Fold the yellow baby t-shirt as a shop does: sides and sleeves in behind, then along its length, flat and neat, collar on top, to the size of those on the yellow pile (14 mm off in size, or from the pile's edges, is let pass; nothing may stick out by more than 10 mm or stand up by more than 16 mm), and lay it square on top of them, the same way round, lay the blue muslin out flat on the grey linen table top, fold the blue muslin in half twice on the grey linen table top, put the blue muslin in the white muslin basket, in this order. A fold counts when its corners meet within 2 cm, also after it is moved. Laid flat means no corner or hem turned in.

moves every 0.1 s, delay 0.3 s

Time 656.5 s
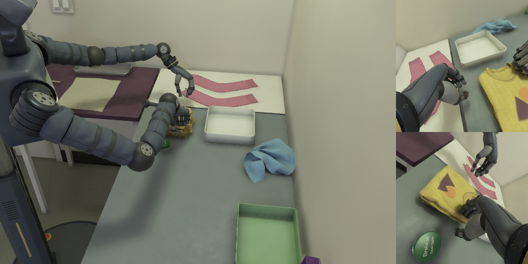C537 R478747579507600499521499598039t515519624i521574625m504574625r487575622l473576610e455701477 L484739633496593463400497502015t515468624i521438625m504438625r487437621l472435609e386692631

R500505499m500502501
hold
Ri501502501
hold
Rm500503501
R500504499
R500500499i501503500m500503500
R500494500
R500487500i500502500
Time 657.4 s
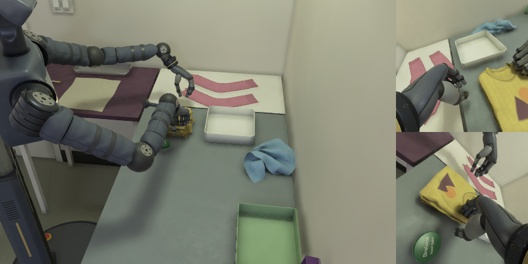C537 R478747579507600500521499598039t515519624i521574626m504574625r487575622l473576610e455701477 L484739633496593463400497502015t515468624i521438625m504438625r487437621l472435609e386692631

R500481500500502500500
R501480498500506501500i499499500m500499500
R502484496500510502500i500498500m500498500
R503487493500512502500i500498500
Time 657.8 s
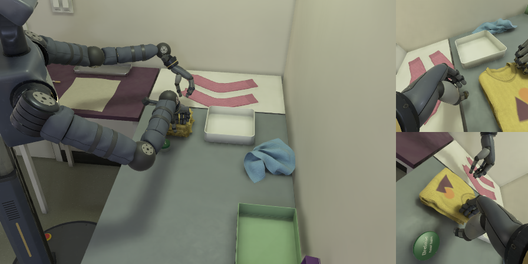C537 R478743578507600499522500598042t515519624i522576626m504576625r487575622l473576610e456700477 L484739633496593463400497502015t515468624i521438625m504438625r487437621l472435609e386692631

R504489489500513502500
R505490485501513502500
R506492482501512502500
R506494481500512502500
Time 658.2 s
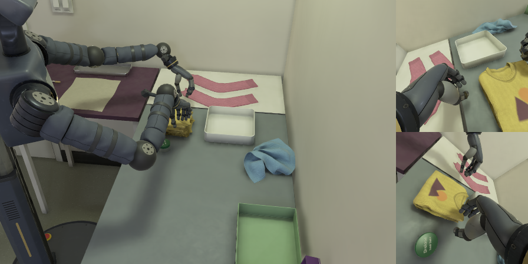C537 R479736576504600498536500593040t515519624i521575626m504575625r487575622l473576610e457699476 L484739633496593463400497502015t515468624i521438625m504438625r487437621l472435609e386692631

R507495481500511501500
R505498485500508501500
R503500489500505501500
R502499495
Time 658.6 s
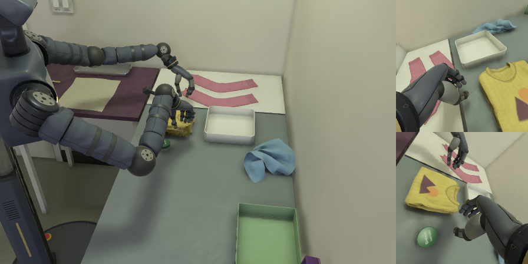C537 R482733568501600499554500584040t515519624i521574626m504575625r487575622l473576610e457700470 L484739633496593463400497502015t515468624i521438625m504438625r487437621l472435609e386692631

R501499498
hold
hold
B501500500
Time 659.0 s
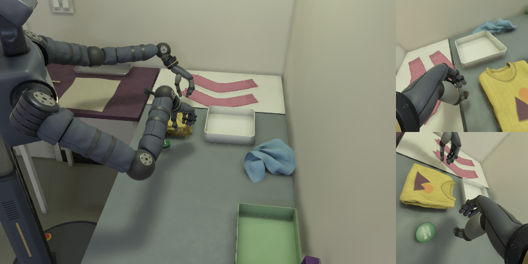C537 R483733564500600499559501581040t515519624i521574626m504575625r487575622l473576610e457700467 L484739633496593463400497502015t515468624i521438625m504438625r487437621l472435609e386692631

B510500500
B524500500
B538500501
B544500501
B542500501
